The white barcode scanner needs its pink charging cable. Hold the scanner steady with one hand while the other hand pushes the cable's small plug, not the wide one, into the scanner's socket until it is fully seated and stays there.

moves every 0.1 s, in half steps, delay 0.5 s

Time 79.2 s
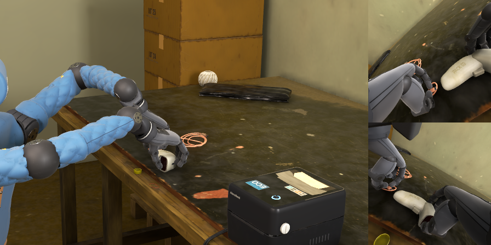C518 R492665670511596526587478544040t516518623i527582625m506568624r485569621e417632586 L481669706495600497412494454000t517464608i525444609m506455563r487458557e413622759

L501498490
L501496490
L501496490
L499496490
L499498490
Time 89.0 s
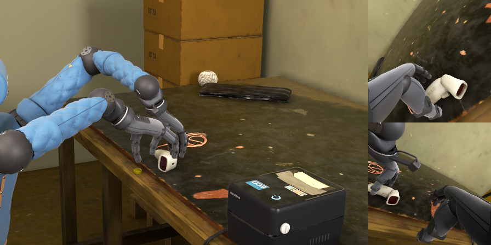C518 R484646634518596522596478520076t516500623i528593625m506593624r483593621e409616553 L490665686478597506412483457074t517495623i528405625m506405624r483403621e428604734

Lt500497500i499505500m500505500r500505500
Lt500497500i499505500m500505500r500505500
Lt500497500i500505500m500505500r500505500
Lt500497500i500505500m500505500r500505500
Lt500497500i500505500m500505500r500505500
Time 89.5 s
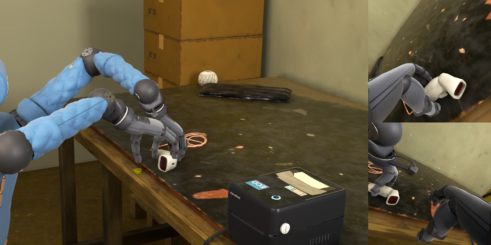C518 R484646634518596522596478520076t516500623i528593625m506593624r483593621e409616553 L490666686478597506411483457059t517489624i527415625m506412624r484410621e428604734

Lt500497500i500505500m500505500r500505500
Lt500497500i500505500m500505500r500505500
Lt500497500i500505500m500505500r500505500
Lt500497500i500499500m500505500r500505500
Lt500501500i500499500m500505500r500505500
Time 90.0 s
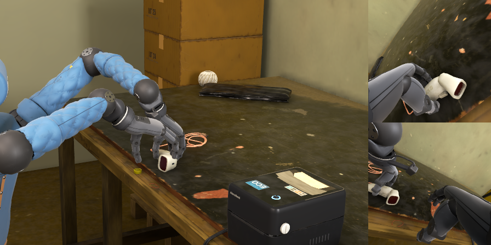C518 R484646634518596522596478520076t516500623i528593625m506593624r483593621e409616553 L490666687478597506412483457048t517485624i526422625m506419624r484417621e428604735

Li500501500m500499500r501506500
Lt500490498i499507499m500502499r501507500
Lt501480496i499512498m500505498
Lt502473494i499515497m500508498
Lt502475494r500504499
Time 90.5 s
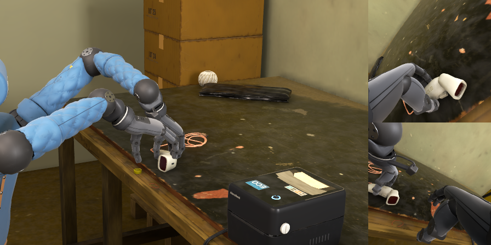C518 R484646634518596522596478520076t516500623i528593625m506593624r483593621e409616553 L490666687478597506412483457040t517482624i526425625m506426625r485424621e428604735

Lt503475494i499516496m500509498r500505499
L496486500500492500500
L494478500500482500500
L492480499500472498500t502474493m500508498
L492488501500460500500
L494492502500452500500e516496471
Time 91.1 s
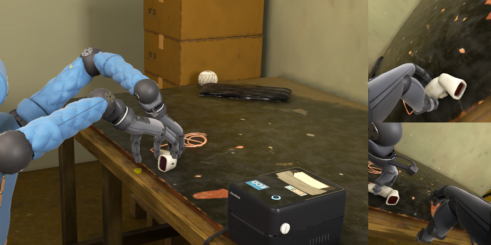C518 R484646634518596522596478520076t516500623i528593625m506593624r483593621e409616553 L490666687478597506412483457037t517480623i526427625m506427624r485431621e428604735

L492494499500450500500
L490496499500450500500
L490496501500450500500
L490496501500450500500
L492496501500450500500
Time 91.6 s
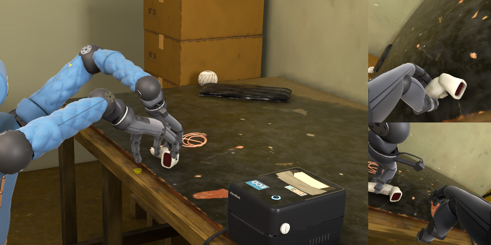C518 R484646634518596522596478520076t516500623i528593625m506593624r483593621e409616553 L489663687478597500426483435036t517480623i526427625m506428624r486432621e428601731

L490496499500450500500
L490496499500450500500
L490496501500450500500
L490496501500450500500
L490496501500450500500
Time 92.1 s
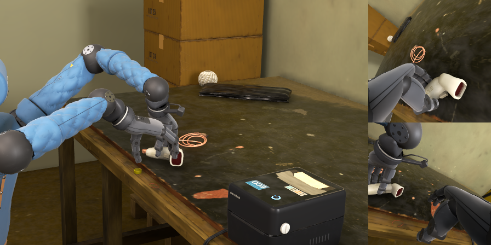C518 R484646634518596522596478520076t516500623i528593625m506593624r483593621e409616553 L487663687480597489464482408036t517480623i526427625m506428624r486432621e431600724

L492498499500454500500e517514487
L492502499500462502500
L492506499500470500500
L490508499500478500500
L492510499500482500500
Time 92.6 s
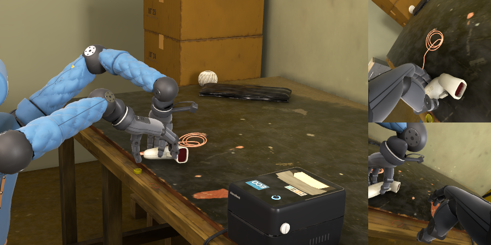C518 R484646634518596522596478520076t516500623i528593625m506593624r483593621e409616553 L486663687489597480516482403036t517480623i526427625m506428624r486432621e433599719

hold
hold
hold
L496498500t502480496i499512498m500506499r500503499
Lt501493499i500504499m500502499r500501500
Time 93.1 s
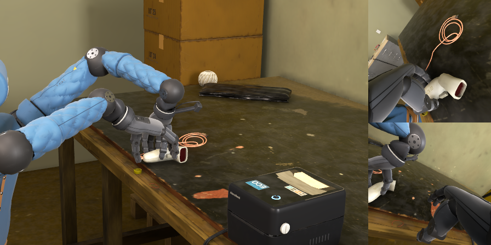C518 R484646634518596522596478520076t516500623i528593625m506593624r483593621e409616553 L484665687494597478541482410036t517480623i526427625m506428624r486432621e435601719

Lt500501500i500499500m500499500r500499500
Lt500501500i500499500r500498500
Lt500501500i500498500m500498500r500497500
Lt500501500i500498500m500497500r500497500
Lt500505500i501494500m500494500r499493500
Lt500508500i501493500m500493500r499489500
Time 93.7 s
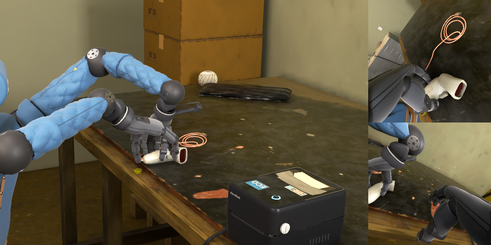C518 R484646634518596522596478520076t516500623i528593625m506593624r483593621e410616553 L484666687494597478543482411040t517482624i526426625m506427624r486432621e435601719

Lt500505500r499490500
L498496498t500502500m500497500
L498492498
L496466498
L496440500e498494494
L489432507500508500500e492492503
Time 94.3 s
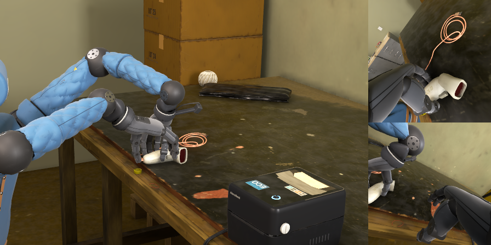C518 R484646634518596522596478520076t516500623i528593625m506593624r483593621e410616553 L484666687494597478543482411052t517488624i527419625m506420625r485422621e435601719

L483436517500520500500e483486511
L476444524500528500500e476486520
L472452526500534500500e476488526
L470458528502536500500
L470458528502534500500
